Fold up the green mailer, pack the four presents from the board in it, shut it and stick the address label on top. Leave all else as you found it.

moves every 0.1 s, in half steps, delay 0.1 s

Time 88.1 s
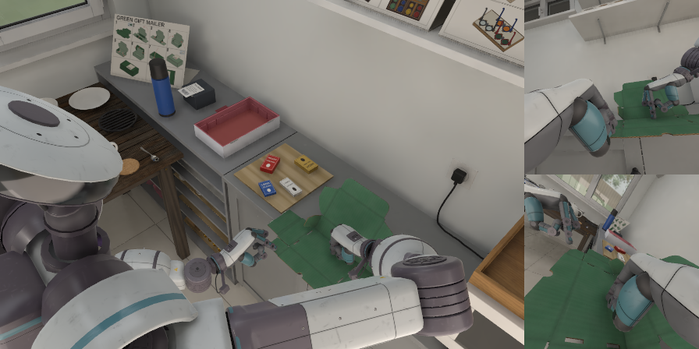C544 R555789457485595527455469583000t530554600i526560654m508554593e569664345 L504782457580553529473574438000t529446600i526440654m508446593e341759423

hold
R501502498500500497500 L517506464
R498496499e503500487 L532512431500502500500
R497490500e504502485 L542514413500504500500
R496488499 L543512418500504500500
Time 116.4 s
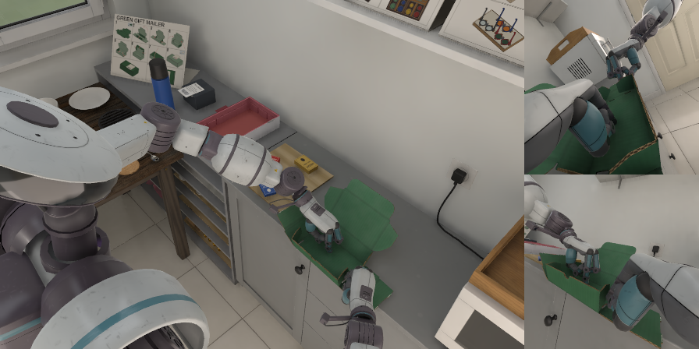C544 R561785429490575565541443571000t530554600i526561654m508554593e533733267 L551789460526594480426533559000t529446600i525436655m508446593e421694499

R504502511497484497500 Li501508497
R501504511497482497500
R501504511495480496500
R501504511493480496500
R500504513493480496500e554430551 Li502509497
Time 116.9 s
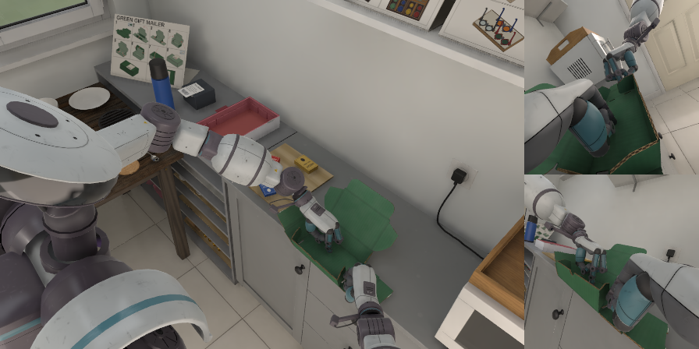C544 R561785432483577562527443578000t530554600i526560654m508554593e554711276 L551789460526594479426533559000t529446600i525436655m508446593e422694499

R496504517491476495500e549432560
R493506520490472494500i499502501e547430571
R488506524492468491500e539436575 Li501509496
R475516526495466490500e531454578 Li501508497
R478516520496474492500e519470561
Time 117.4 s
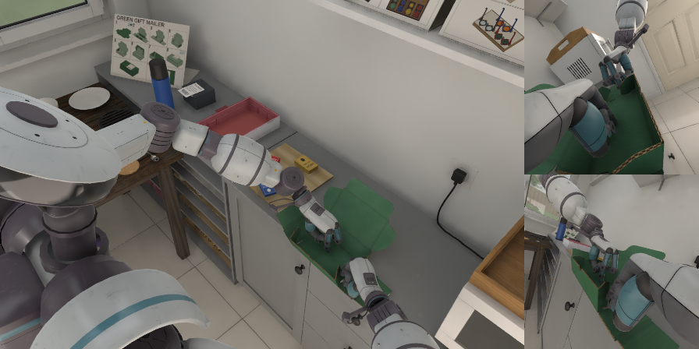C544 R558787435475582552503447585000t530554600i526561654m508554593e566694291 L551789460525594479426533559000t529446600i526439654m508446593e421694499

R490508512i500499500e510484532 Li501506497
R510494498500504503500e498502487
R527484481505518510500e486520449 Li501505498
R534480469508528512500
R531484463508532512500i500499500 Li501505498
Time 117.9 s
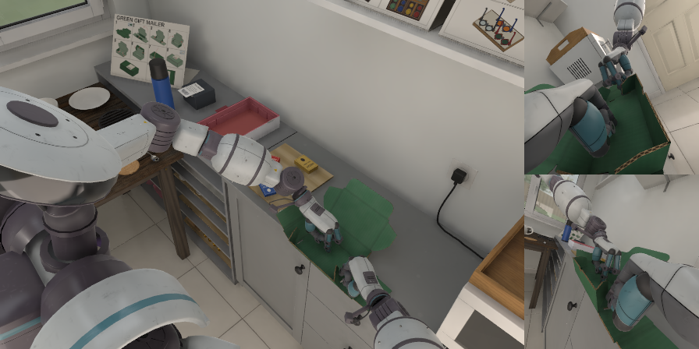C544 R560786434474581553504446584000t530554600i526560654m508554593e567692294 L551789460525594479426533559000t529446600i526439654m508446593e421694499

R528490464507532514500 Li501504498
R529490469507528519500
R530492473509526523500
R533494476509524526500i500499500 Li500503498
R533498476508520531500
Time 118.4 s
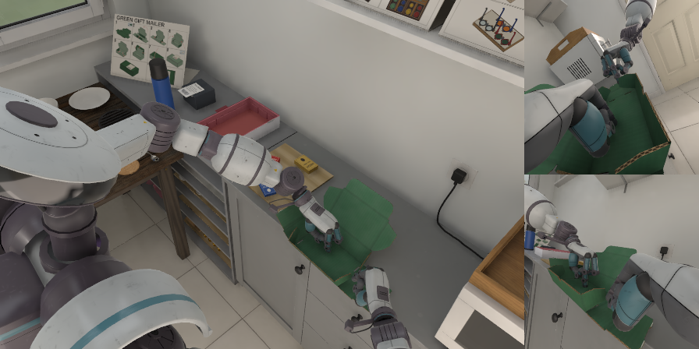C544 R567782426476573564535445576000t530554600i526560654m508554593e558702275 L551789460525594479426533559000t529446600i526439654m508446593e421694499

R535496480509518533500i500499500
R531502485509516533500 Li500503498
R523506491507510532500 Li500502499
R519508493507506532500
R521508494506506534500
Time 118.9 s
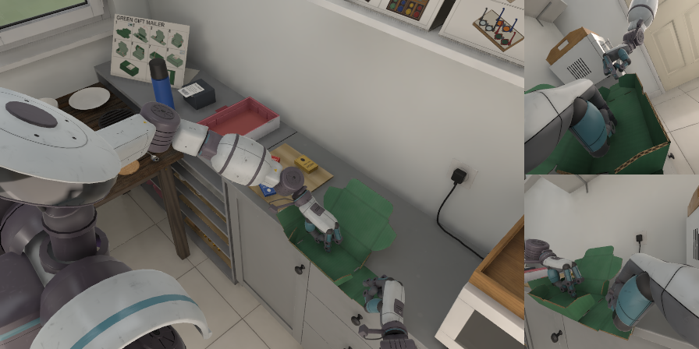C544 R574780421465559573559454566000t530554600i526559653m508554593e556703271 L550789460525595479426533559000t529446600i525438654m508446593e421694499

R519512493504506535500 Li500502499
R519510493507504535500
R519512493507504535500
R519512495507504535500 Li500501499
R518512494506504536500 Li500501499
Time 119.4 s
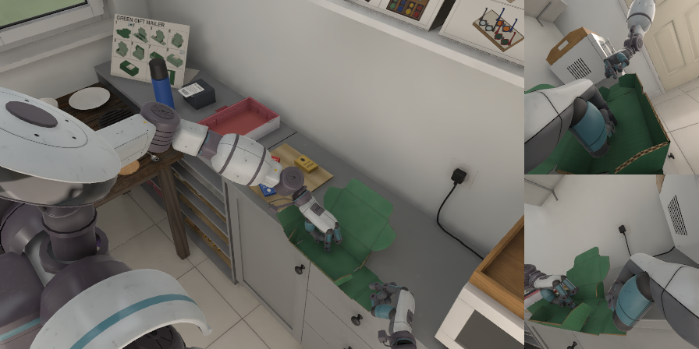C544 R578781419452541577574472561000t530554600i526559653m508554593e559701275 L550789460525595479426533559000t529446600i525438654m508446593e421694499

R518510494506506536500 Li500501499
R514508496505504525500 Li500501499
R507508498501502511500e504498508 Li500501499
hold
Li500501499
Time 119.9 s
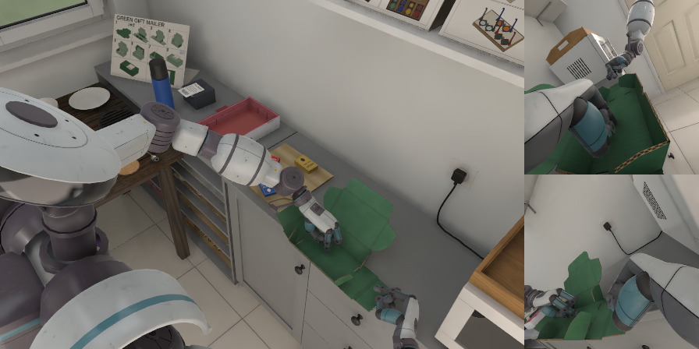C544 R581782417447527580580487558000t530554600i526559653m508554593e560701279 L550789460525595479426533559000t529446600i525438654m508446593e421694499

R500504503500500500500 Li500500499
Rt499501504i499507502m500501502
Rt496495526i497536505m499505514
Rt495469548i498568497m497537542
Rt495432543i503585479m497578542
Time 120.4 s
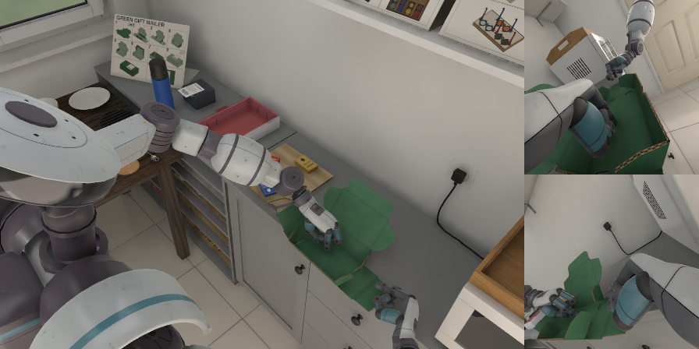C544 R581782417447527580580487558000t528553616i524581658m508557602e560701279 L550789460525595479426533559000t529446600i525438654m508446593e421694499

Rt494409506i507562476m498590522 Li500500499
Rt497434488i506530482m500564500
Rt497466483i503513489m501528494
Rt500486488m501515494
Rt500496495m500509496 Li500500499
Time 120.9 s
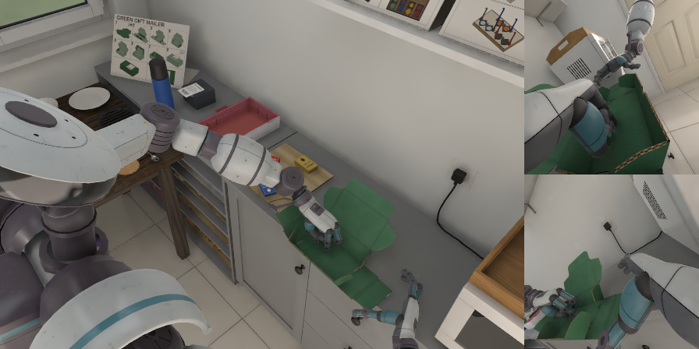C544 R581782417447527580580487558119t521459635i530657632m506652635e560701279 L550789460525595479426533559000t529446600i525438654m508446593e421694499

Rt500497496
R493506520 Li500499500
R477514552
R465518573
R460516576
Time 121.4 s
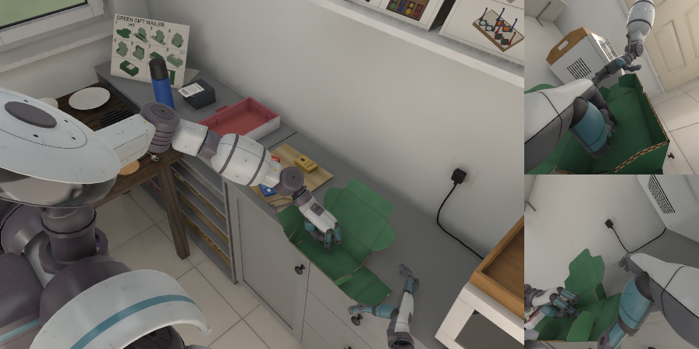C544 R577784424446527580580487558119t521456630i530660630m506660632e560703282 L550789460525595480426533559000t529446600i525437654m508446593e421694499

R459510570
R454508564
R457508550502500504500e494524526
R466506537504500511500
R476508519507502519500
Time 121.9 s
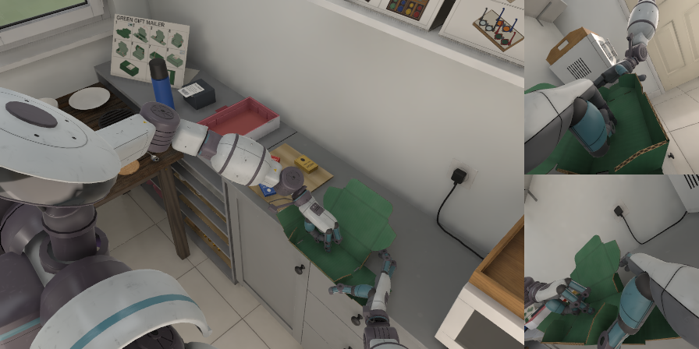C544 R566785440446525580580488558119t521455630i530660630m506660632e557712291 L550789460525595479426533559000t529446600i525437654m508446593e421694499

R483508504514502527500t501500500
R486512501516504534500
R490514502516504534500t503500500 Li499498500
R496512505511502527500
R497512503507502516500t503501501 Li499498500
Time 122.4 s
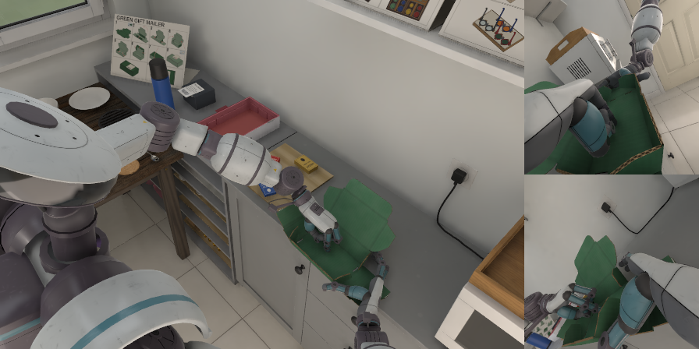C544 R562785441443503582582502557119t521455630i530660630m506660632e555717295 L550789460525595480426532559000t529446600i525438654m508446593e421693499

Li499497500
hold
hold
Rm500495507
hold
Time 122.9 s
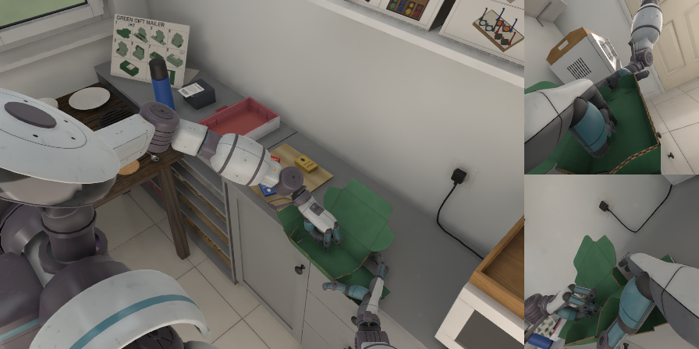C544 R562785441443503582582503557119t522455630i530660630m506660632e556716295 L550789460525595479426533559000t529446600i525438654m508446593e421694499

Rt500501501m500495507 Li499497500
Rm500495507
Rm500494507
Rm500492506
Rm500490506
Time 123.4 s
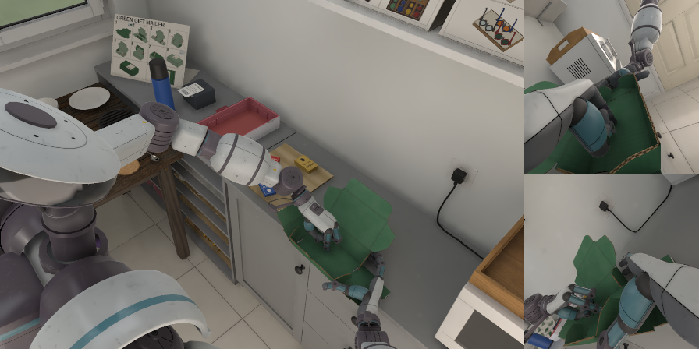C544 R562785441443503582582503557119t522455630i530660630m506651644e556716295 L550789460525595479426533559000t529446600i525438654m508446593e421694499

Rm500489506
Rm500489505
Rm500488504
Rm500488504
Li499496500
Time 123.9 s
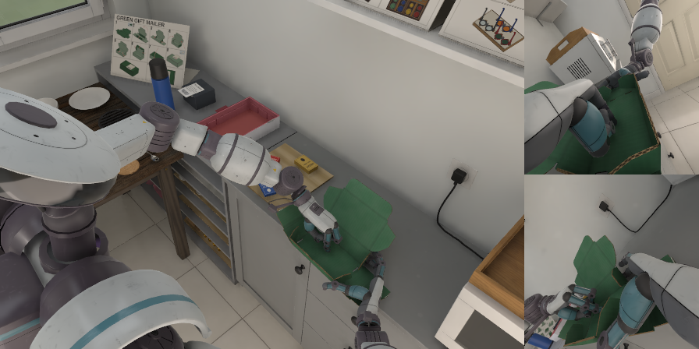C544 R562785441443503582582503557119t522455630i530660630m506634652e556716295 L550789460525595480426533559000t529446600i525438654m508446593e421694499

Rt492504505m500489503
Rt491511510m500487503
Rm500486503
Rt495508505m500486502
Rt497504503m500489501
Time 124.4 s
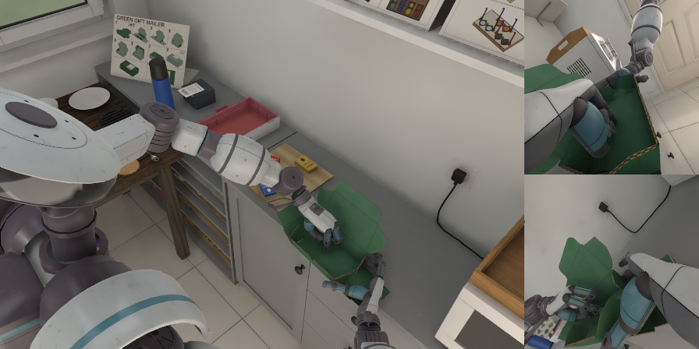C544 R562785441443502582582504556119t514464639i530660630m506625656e556716295 L550789460525595480426532559000t529446600i525438654m508446593e421694499

Rt498503502m500492499
Rt499504503m500496499
hold
hold
hold
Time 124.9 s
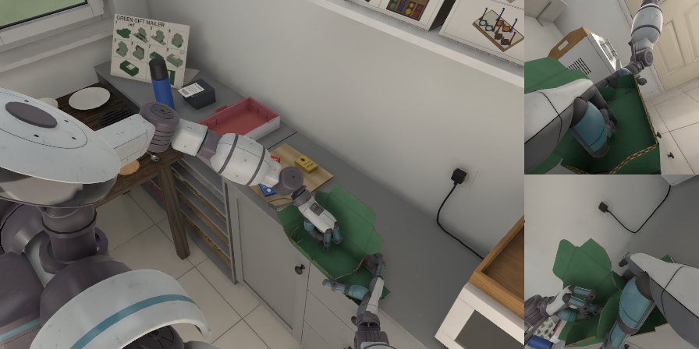C544 R562785441443502582582504556119t511469643i530660630m506625655e556716295 L550789460525595480426532559000t529446600i525437654m508446593e421693499

L501488496
L501446496i499496501
Rm499504500 L504414498500496500500i499497500
Rm499507499 L496416505496490499500i500499500
Rm499509499 L483444511490482497500i500501500
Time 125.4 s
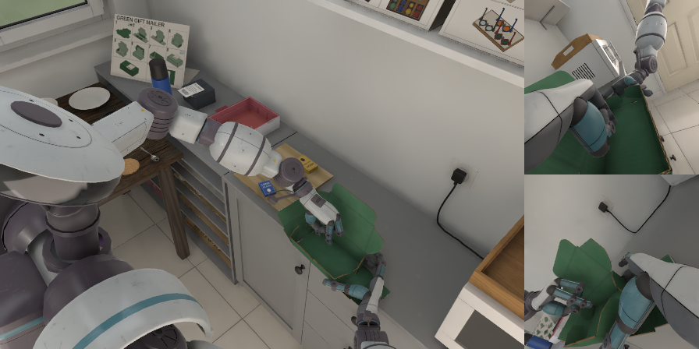C544 R562785441444502583583504556119t511470643i530660630m506627655e556716294 L550776460525595480425532558000t529446600i525438654m508446593e420684503

Rt497504501m499504499 L475466518487474494500
Rt495506502m500498500 L471476522485470493500i500501500
Rt494507502m501495501 L471478522482468493500
Rt496507502m501494501 L469480524482466493500
Rm502491502 L468486525482468493500
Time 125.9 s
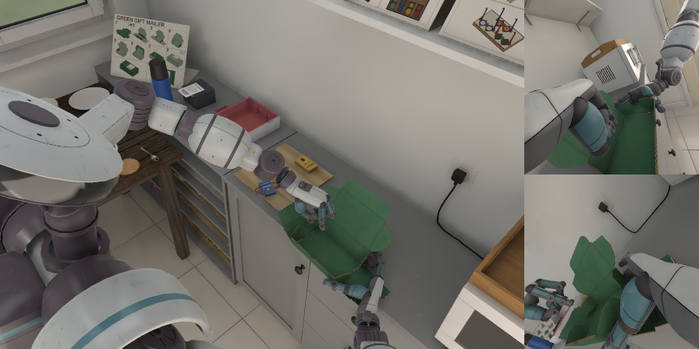C544 R562785441444502583583504556119t506474644i530660630m505631654e555716295 L543765465536590477415542532000t529446600i526440654m508446593e405679507

Rm502488502 L463490534478470495500
Rm502487501 L458498543473472495500
Rm501488500 L459502549471472497500
Rm499491500 L456506549471474497500
L459504549471474497500
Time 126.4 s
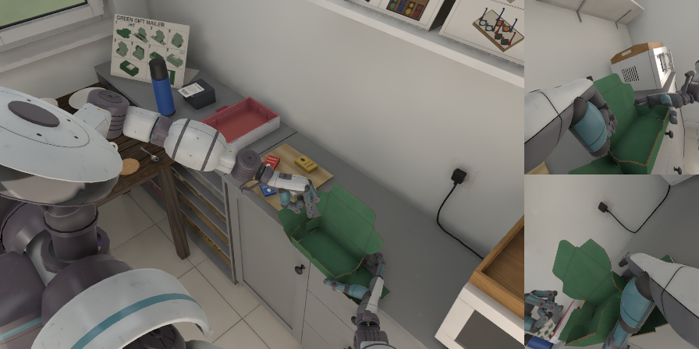C544 R562785441444502583583504556119t505477644i530660630m507624655e555717295 L534761475547583469413549498000t529446600i526440654m508446593e384687507

L456506549471472497500
L459502549471472497500
L457504548471474497500
L461510546470476498500
L464518543469476500500
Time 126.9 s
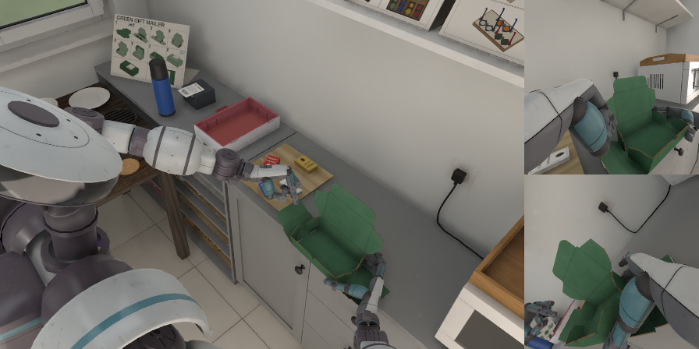C544 R562785441444502583583504556119t504477645i530660630m507624655e555717295 L522760487557572461418546465000t529446600i526440654m508446593e365697501

L471524538469478500500
L473532532467480501500
L476534532467482501500
L477538530469484503500
L483556523477488502500
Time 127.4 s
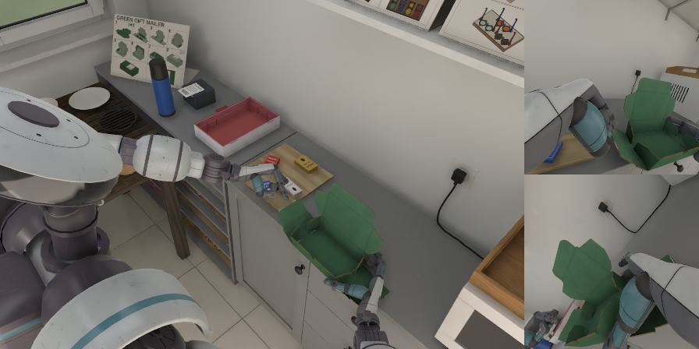C544 R562785441444502583583504556119t504477645i530660630m507624655e555717295 L515766497564560453427530439000t529446600i526440654m508446593e355705495

L494572510486492501500
L512568486
L524550471499498502500
L521528476
L511512491
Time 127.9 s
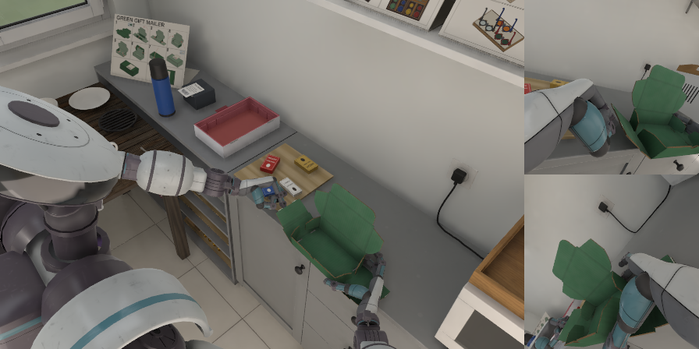C544 R562785441444502583583504556119t504477645i530660630m507624655e555717295 L516781495566556450429523433000t529446600i526440654m508446593e357715490

hold
hold
Rt495497498m499505500
Rt495504501m498508499
Rt496505502m497510499
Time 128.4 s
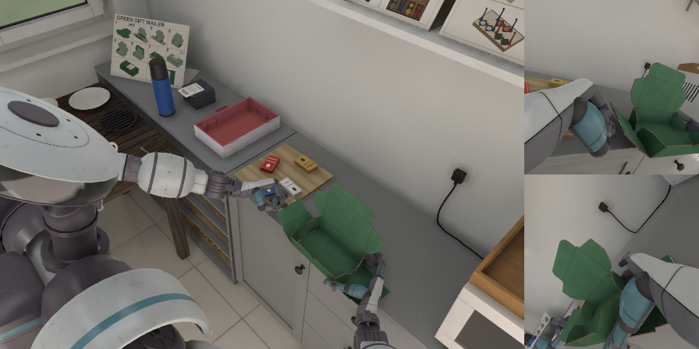C544 R562785441444502583583504556119t502476644i530660630m506626655e555717295 L516781494566557450429523433000t529446600i526440654m508446593e358717489

Rt498505502m499504499
Rm501498500
Rm501495500
Rm501494501
Rm502491501
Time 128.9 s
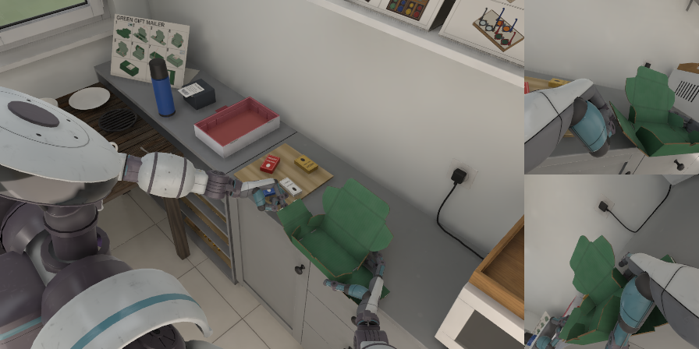C544 R562785441443503582582504556119t500477644i530660630m505631654e556716295 L516781494566557450429523433000t529446600i526440654m508446593e358717489

Rm502488502
Rm502486502
Rm501486501
Rm500489501
hold
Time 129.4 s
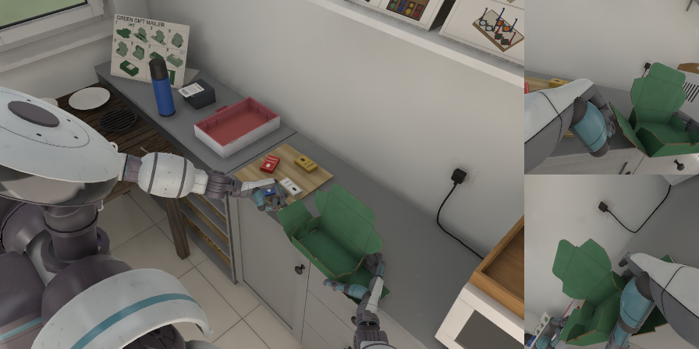C544 R562785441444503583583504556119t500477644i530660630m507624655e555716295 L516781494566557450429523433000t529446600i526440654m508446593e358717489

L505496497
L520476483503500503500
L534460469508502506500
L538460467507504511500
L533470470506504515500
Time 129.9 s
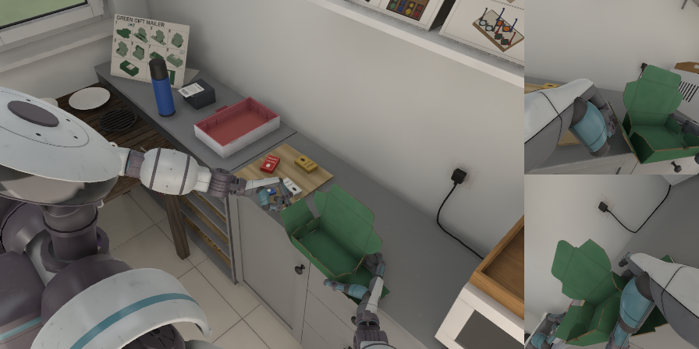C544 R562785441444502583583504556119t499477644i530660630m507624655e555717295 L521775490564560452428523434000t529446600i526440654m508446593e360713492

L529476472504504517500
L526480475506506518500
L525484479505506519500
L524484481506504521500e558422533
L522488477514502520500
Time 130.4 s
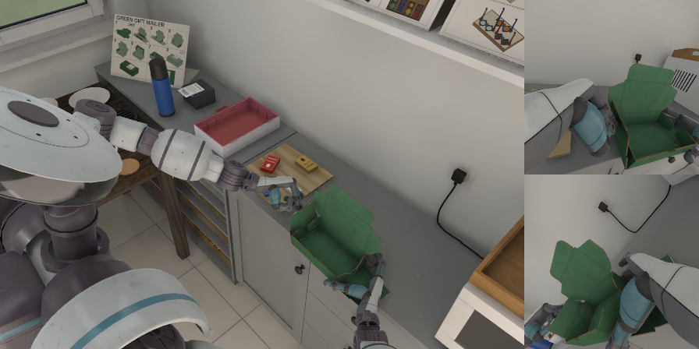C544 R562785441444502583583504556119t499477644i530660630m507623655e555717295 L527770483552571452423515438000t529446600i526440654m508446593e373693504

L522492471522502521500
L524496468524500521500
L527498468521500518500
L527506468519498518500
L526510469519496518500
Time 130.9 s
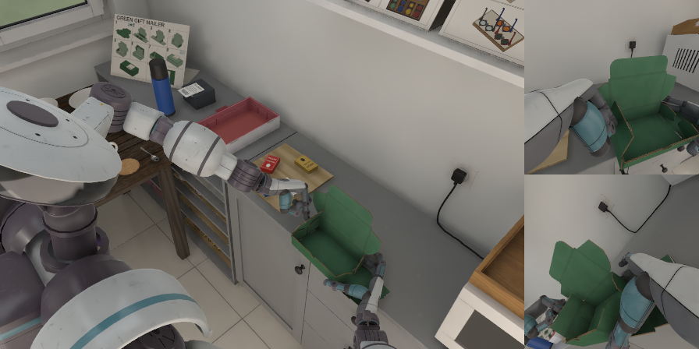C544 R562785441444503583583504556119t499477644i530660630m507623655e555716295 L532769476539586467421513440000t529446600i526440654m508446593e387682508

L525510474520494520500e568480500
L520510480520494522500
L517508483520494522500
L514516483519496521500
L515528482516496516500
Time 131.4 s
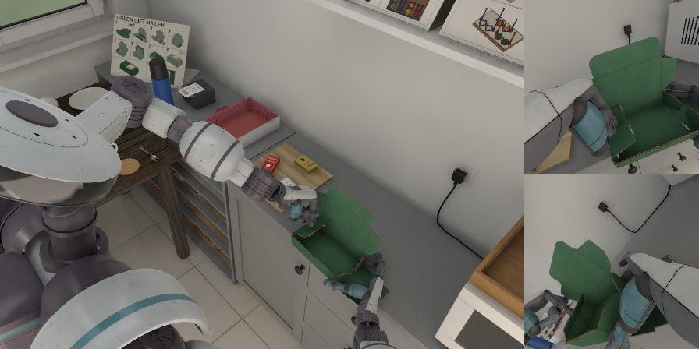C544 R562785441444502583583504556119t499477644i530660630m507623655e555716295 L535771471524596485422510438000t529446600i526440654m508446593e403677508

L516536484511498512500
L510526488
L507514495
hold
hold
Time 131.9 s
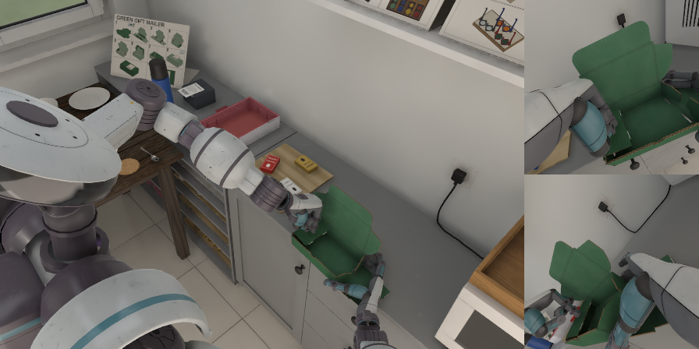C544 R562785441444503583583504556119t500477644i530660630m507623655e555716295 L537776469517598492422508438000t529446600i526441654m508446593e413678506

hold
L510516495507496514500e543492492
L516528487517494527500e584488481
L520534483521494531500i500499500e600492472
L517534486523496532500e596496466
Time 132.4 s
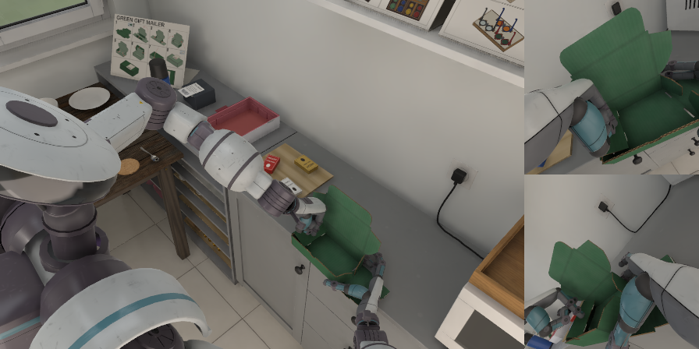C544 R562785441444502583583504556119t499477644i530660630m507623655e555716295 L538779468506600500423504436000t529446600i526441653m508446593e421677504

L510530495524500531500e584494466
L500522506525504526500i500498501e567492470
L494518513524506521500
L489516517521506518500
L488514521517502514500i499498500
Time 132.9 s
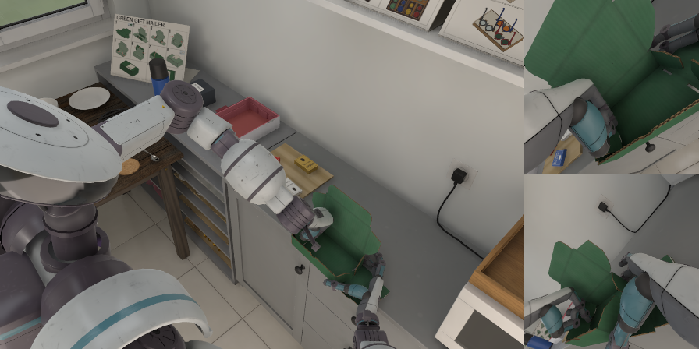C544 R562785441444502583583504556119t499477644i530660630m507623655e555716295 L537785469483596521422500438000t529446600i526440654m508446593e440675497

L486510522514500512500
L491508514
L496504507503500503500i499497501
hold
Li499498500m501500500
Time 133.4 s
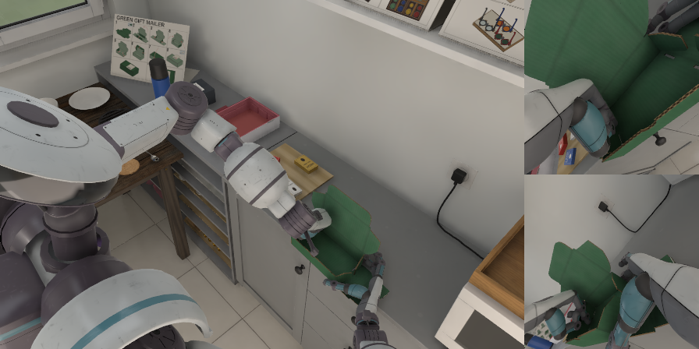C544 R562785441444502583583504556119t499477644i530660630m507623655e555717295 L535786472477593530421500439000t529446600i526440654m508446593e443675495

hold
L499504504497496500500i500500499
L498494509488490495500e483494511
L495484512481484489500e465492520
L494486516479484488500m500500501
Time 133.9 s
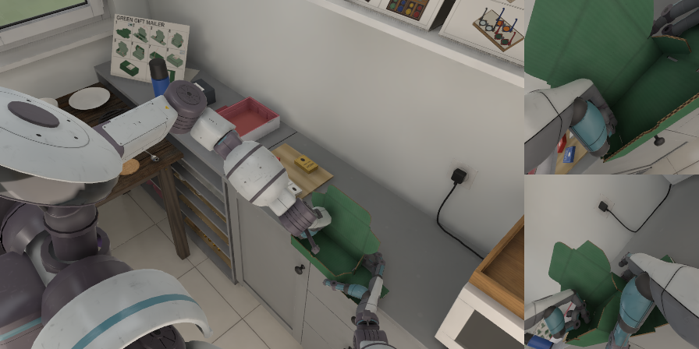C544 R562785441444502582582504556119t499477644i530660630m507622655e555717295 L535784473478594525423499436000t529446600i526440653m509446593e442674496

L496498515482488490500
L498510514490494494500i499498501
L501516511495498496500i500500501
L496516507502498501500
L493516505506500508500i499498501
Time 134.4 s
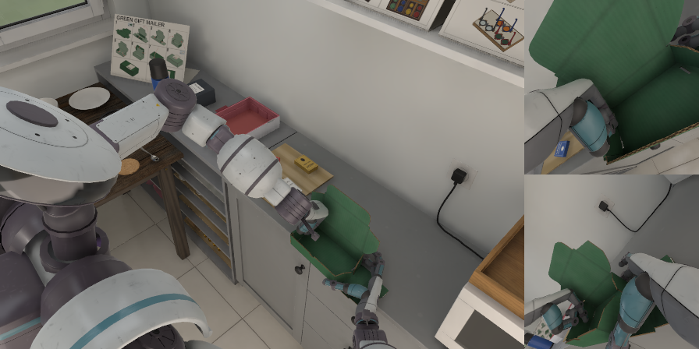C544 R561785442443502582582504556119t499477644i530660630m507622656e555717295 L535784474483598514427497431000t529446600i527444652m509446593e435675499

L492516506514500514500i499499501m499499500
L492514509518500515500
L493514512512500513500e529496488
L493512512505500510500i499497501
Li499495502
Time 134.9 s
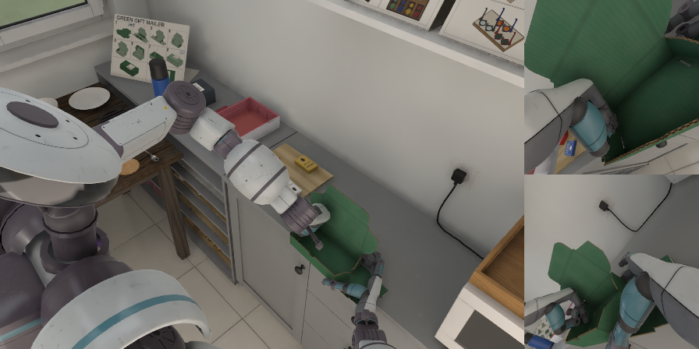C544 R561785442443502582582504556119t499477644i530660630m507622656e555717295 L534784474477594524428500431000t529446600i527446652m509445593e442675496

Rm498509498
Rm497513496 L491510511497500503500i498494502
Rm497514496 L491508511490500497500i498491503m500501500
Rm500503499 L491504511479500490500i497490503
Rt498503501m501495502 L491502511481500489500i498490503
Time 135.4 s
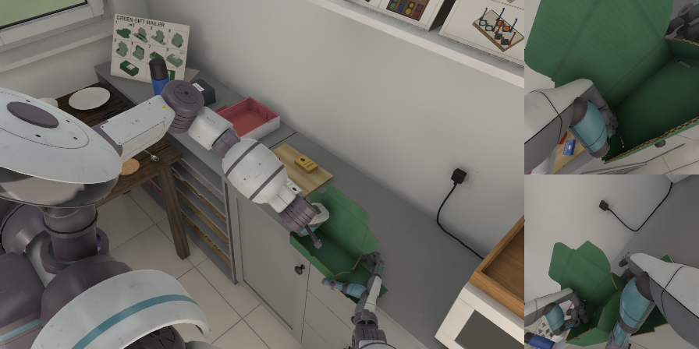C544 R561785442443502582582504557119t499478645i530660630m504635652e555717295 L534784474479596520428499431000t529447600i526443653m508445594e440675497

Rm502493502 L491504511488500493500i498491502m500501499
Rt497503500m501495501 L495510512i498492502m500501499
Rm501497501 L497516510500498503500
L494518508505498507500i498492502
L491520508509500511500
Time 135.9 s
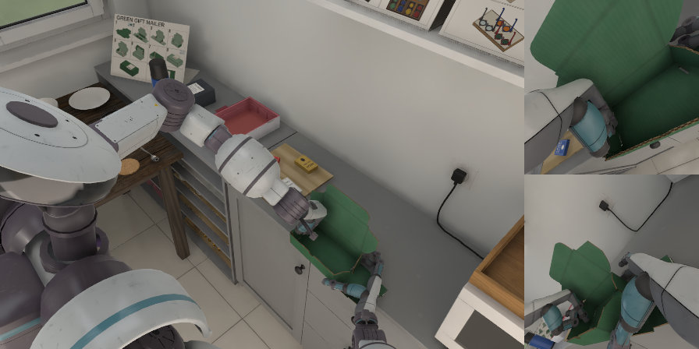C544 R561785442443501582582504557119t497480644i530660630m506628654e555717296 L534784474483598514428497431000t529446600i526441653m508446593e434675500

Rt500501501 L491518511514500514500e533496486
Rt500502501 L488516514517498517500m500500499
L490516515512498513500
L493514512i498492502
hold
